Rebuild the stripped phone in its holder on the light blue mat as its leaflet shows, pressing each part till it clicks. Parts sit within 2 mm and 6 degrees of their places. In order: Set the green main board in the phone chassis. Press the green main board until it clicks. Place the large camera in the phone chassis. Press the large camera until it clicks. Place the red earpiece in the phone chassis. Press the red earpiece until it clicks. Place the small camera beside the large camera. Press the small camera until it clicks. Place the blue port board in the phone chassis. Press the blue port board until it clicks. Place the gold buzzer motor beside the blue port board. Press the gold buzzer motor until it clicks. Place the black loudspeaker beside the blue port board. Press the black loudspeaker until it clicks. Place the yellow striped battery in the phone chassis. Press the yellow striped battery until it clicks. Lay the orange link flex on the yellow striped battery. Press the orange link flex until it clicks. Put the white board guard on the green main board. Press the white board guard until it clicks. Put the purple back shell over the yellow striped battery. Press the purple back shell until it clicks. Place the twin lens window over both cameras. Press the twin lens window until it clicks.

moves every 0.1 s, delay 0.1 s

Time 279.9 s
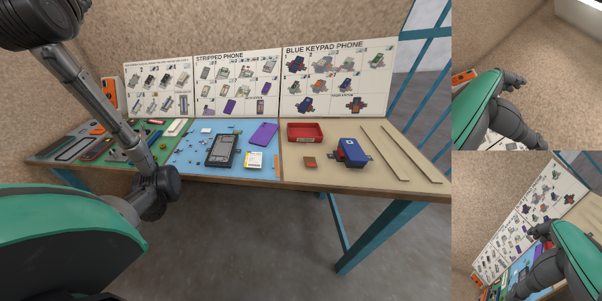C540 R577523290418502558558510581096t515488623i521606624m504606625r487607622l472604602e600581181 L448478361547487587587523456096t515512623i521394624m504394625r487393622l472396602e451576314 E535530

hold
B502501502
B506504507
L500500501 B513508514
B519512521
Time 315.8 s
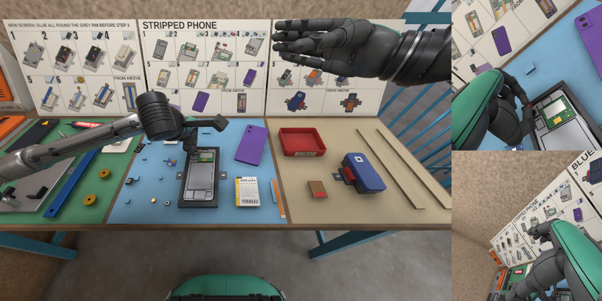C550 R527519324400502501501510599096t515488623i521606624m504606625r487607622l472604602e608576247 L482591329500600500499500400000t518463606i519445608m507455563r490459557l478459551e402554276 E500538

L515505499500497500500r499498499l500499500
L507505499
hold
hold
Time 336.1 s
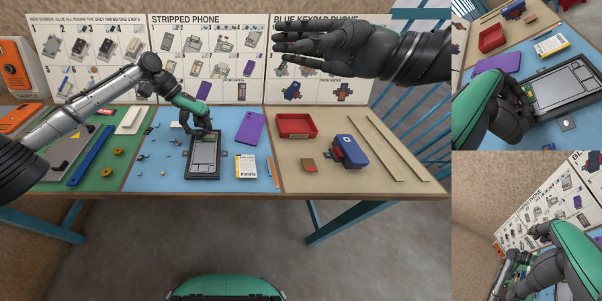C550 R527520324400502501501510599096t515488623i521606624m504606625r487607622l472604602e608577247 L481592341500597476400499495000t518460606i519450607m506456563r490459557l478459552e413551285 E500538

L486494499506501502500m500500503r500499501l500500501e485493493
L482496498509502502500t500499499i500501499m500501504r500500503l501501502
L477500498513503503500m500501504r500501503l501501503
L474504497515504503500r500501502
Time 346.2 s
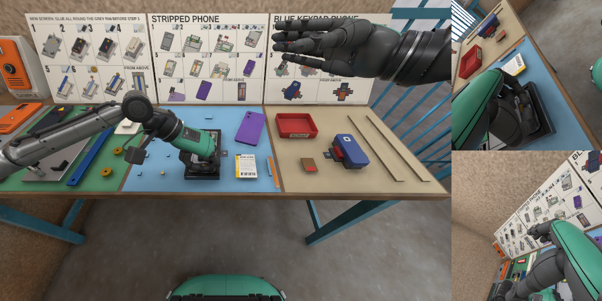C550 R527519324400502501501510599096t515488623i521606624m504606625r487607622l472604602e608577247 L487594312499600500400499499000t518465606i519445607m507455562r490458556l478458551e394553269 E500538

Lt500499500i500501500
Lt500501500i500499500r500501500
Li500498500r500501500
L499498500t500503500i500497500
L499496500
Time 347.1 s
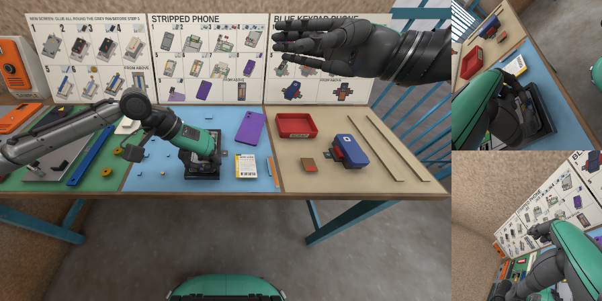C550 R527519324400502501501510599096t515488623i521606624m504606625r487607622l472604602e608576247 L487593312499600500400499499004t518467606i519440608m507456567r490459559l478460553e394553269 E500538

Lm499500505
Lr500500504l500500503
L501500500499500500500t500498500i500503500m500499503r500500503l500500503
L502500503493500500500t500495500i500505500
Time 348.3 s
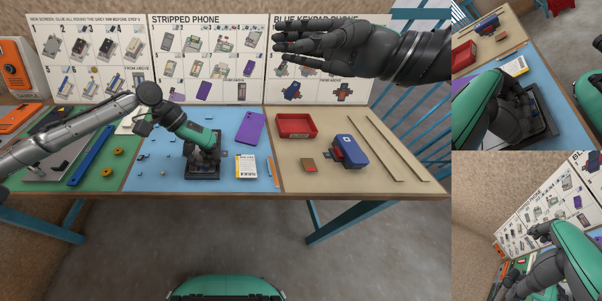C550 R527519324400502501501510599096t515488623i521606624m504606625r487607622l472604602e608577247 L488595314500597476400500500000t518460606i520448608m507456575r490460566l478461560e400554275 E500538

L500512500t500499500i500503499m500500499r500500499
Lt500497499i500505498m500500497r500500497l501500498
Lt501495498i501506497
L499505500m500500497r500500497l501500497
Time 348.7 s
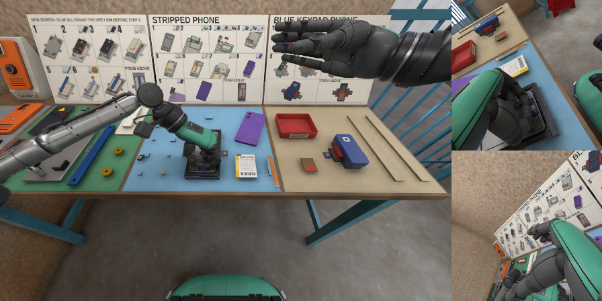C550 R527520324400502501501510599096t515488623i521606624m504606625r487607622l472604602e608577248 L488595314501597477400501500000t518461605i519449607m507456572r490460564l479461558e400555275 E500538

L499499500m500500497r500500497
L499494499m500500497r500500497l500500498
L499490499t500495498m500500497r500500497l500500498
L500491499i500506497m500500497r500500497l500500498
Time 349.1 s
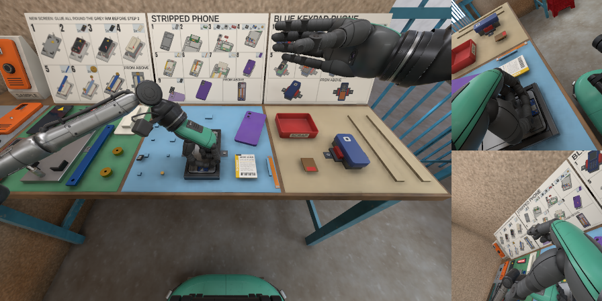C550 R527519324400502501501510599096t515488623i521606624m504606625r487607622l472604602e608576247 L488593314500597476400500500000t518460606i520449608m507456569r490460561l479460555e400554274 E500538

Lm500500497r500499497l500499498
Lm500500497l500499498
Lt501494497m500500497r500499498l500499498
L499499500
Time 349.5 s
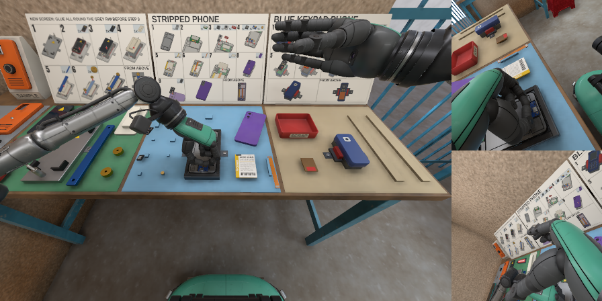C550 R527519324400502501501510599096t515488623i521606624m504606625r487607622l472604602e608577247 L488592314500597476400500500000t517460606i519449608m507456565r490459558l478459553e400554275 E500538

L497496500t501498498i501502497m500500501r500500501l500500501
L493493499501500500500t500504500i499494499m500500504
L485492498503500500500t500508501i499489500m499500509r500501506l501502506
L476493497505500500500l500501504
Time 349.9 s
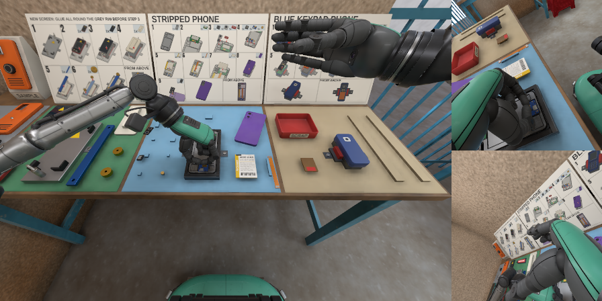C550 R527519324400502501501510599096t515488623i521606624m504606625r487607622l472604602e608577247 L486590314500597477400500500000t518462605i519446607m507456567r490459559l478459553e399553274 E500538

L467496495508501500500i499494501m500500505
L461499494511501501500t500502500m500500502r500500502l500500502
L459504494511501501500r500500502
L461508495510501500500m500500501r500500502
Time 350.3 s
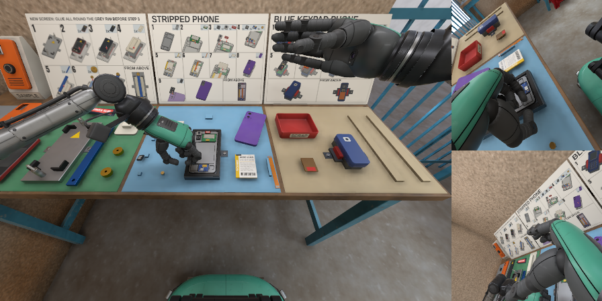C550 R527519324400502501501510599096t515488623i521606624m504606625r487607622l472604602e608577247 L472589312499600490400499500006t517468606i518438608m506456574r490460564l478461558e390550265 E500538

L468512496508500500500r500500502l501500501
L477514497505500500500
L487513499
L494510500
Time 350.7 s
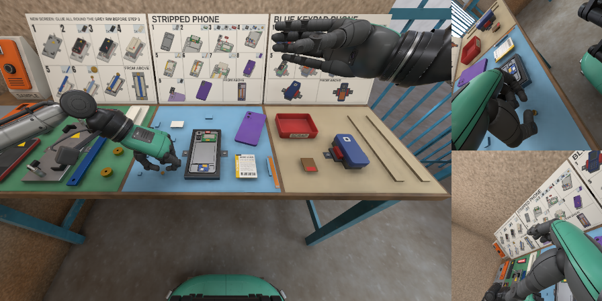C550 R527519324400502501501510599096t515488623i521606624m504606625r487607622l472604602e608577247 L460594311500600500400500501006t517468606i518438608m506456574r490460566l479461559e381547253 E500538

L498506500
hold
hold
hold
L501501500
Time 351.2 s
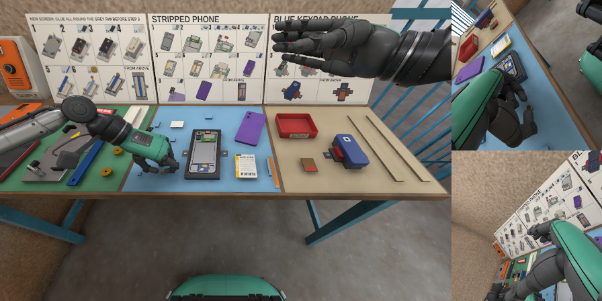C550 R527519324400502501501510599096t515488623i521606624m504606625r487607622l472604602e608577247 L459596311500600500400500501006t517468606i518438608m506456574r490460566l479461559e381547251 E500538

L501503500e500497501
L501504500
L500503500
L500504499
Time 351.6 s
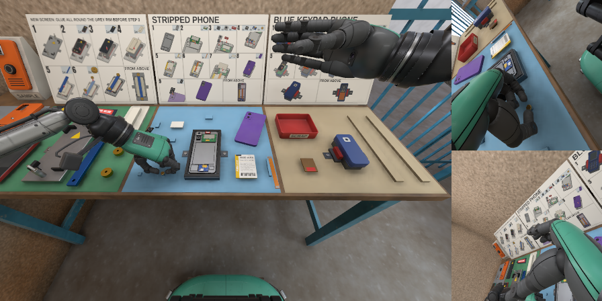C550 R527520324400502501501510599096t515488623i521606624m504606625r487607622l472604602e608577247 L459598312500600500400500501006t517468606i518438608m506456574r490460566l479461559e381547252 E500538

hold
hold
hold
Lt500497500i500503500
Lt500495500i501505500
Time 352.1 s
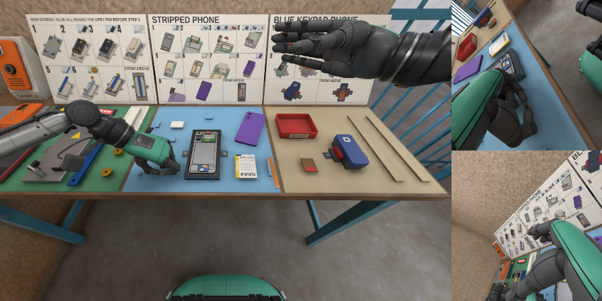C550 R527520324400502501501510599096t515488623i521606624m504606625r487607622l472604602e608577247 L459599311500600500400500501006t517468606i518438608m506456574r490460566l479461559e381547252 E500538

Li501505500
Li501505500
Li500505500
Lt500502499i500502499
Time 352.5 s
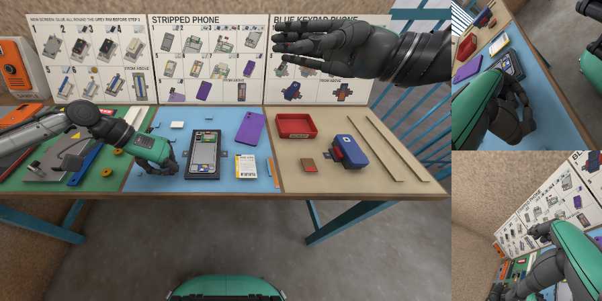C550 R527520324400502501501510599096t515488623i521606624m504606625r487607622l472604602e608577247 L459598311500600500400500501000t517464607i519443609m506456574r490460566l479461559e381547252 E500538

Lt501499498i501503497m500500498r500500498l500500499
Lt501497498i501503497m500500497r500500497l500500497
Lt500498499i500501499m500500497
Lt500496499i500504499m500500497r500500497l500500497
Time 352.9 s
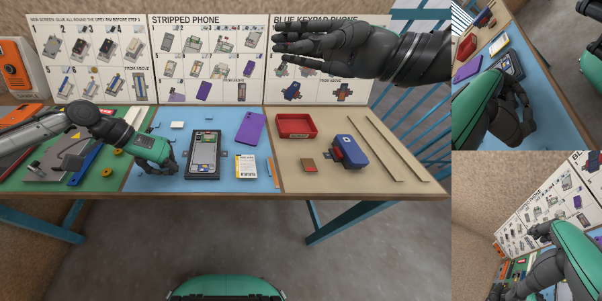C550 R527520324400502501501510599096t515488623i521606624m504606625r487607622l472604602e608577247 L459598311500600500400500501000t518465606i519444607m506456572r490460563l479461557e381547252 E500538

Lt500497499i500502499m500500497r500500497
Li500502499m500500497l500499498
Lm500500497r500499498
Ll500499499
L500497500
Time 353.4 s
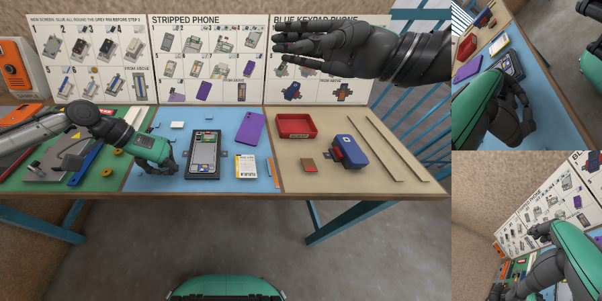C550 R527520324400502501501510599096t515488623i521606624m504606625r487607622l472604602e608577247 L459598311500600500400500501000t518465606i519444608m506456567r491459560l479460554e381547252 E500538

L502494500
L507488500
L513485500
L523484502
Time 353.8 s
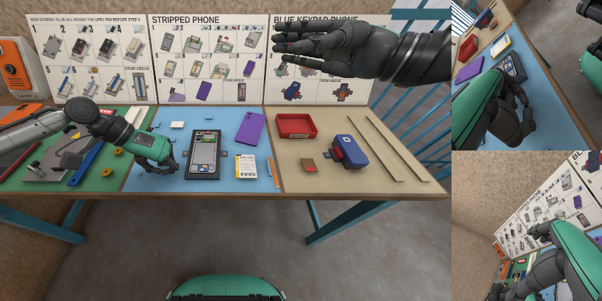C550 R527520324400502501501510599096t515488623i521606624m504606625r487607622l472604602e608577247 L461595311500600500400500501000t518465606i519444608m507456567r490459560l478459554e382547253 E500538

L532486503
L540489503
L543493503
L543497503
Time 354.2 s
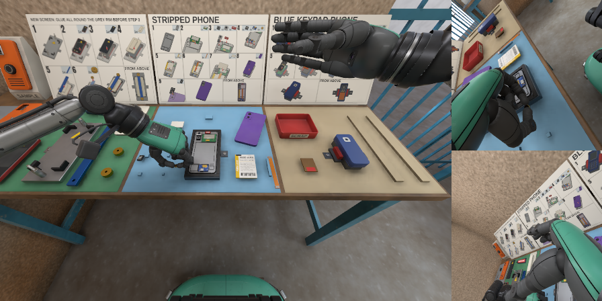C550 R527520324400502501501510599096t515488623i521606624m504606625r487607622l472604602e608577247 L472591312500600500400500501000t518465606i519444608m507456567r490459560l478459554e386549261 E500538

L540500503i500503499r499499499
L533503502t500496498m500500499l500500499e519505520
L526506501i501504498m500499498r500499498l500499498
L516507501t500495498i501505497m500499497r500499498
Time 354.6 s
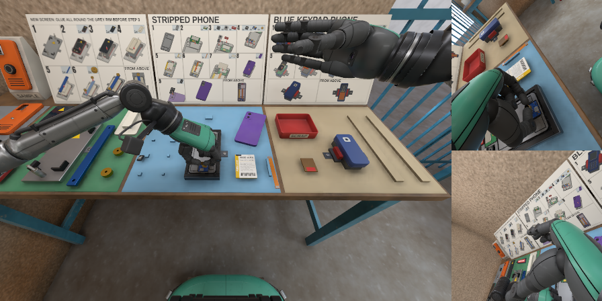C550 R527520324400502501501510599096t515488623i521606624m504606625r487607622l472604602e608577247 L490591314499600500400499501000t517465606i519444608m507456566r490458559l478459553e397553272 E500538

L508506500t501497499i501503498
L502504500t500498499m500501500
Lm500501502r500500501l501501501
Lt500498499
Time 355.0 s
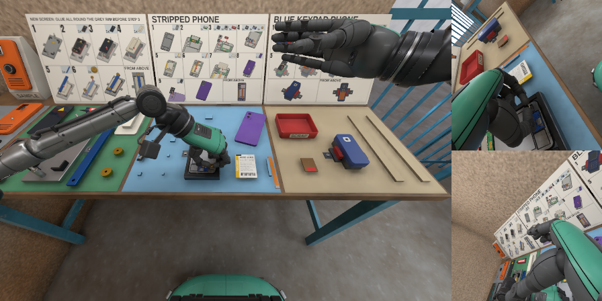C550 R527519324400502501501510599096t515488623i521606624m504606625r487607622l472604602e608577247 L493593314500600500400500501000t518465606i519444608m507456564r490458557l478458552e399554273 E500538

Li500502499m500500502
hold
L500501500
L500503500
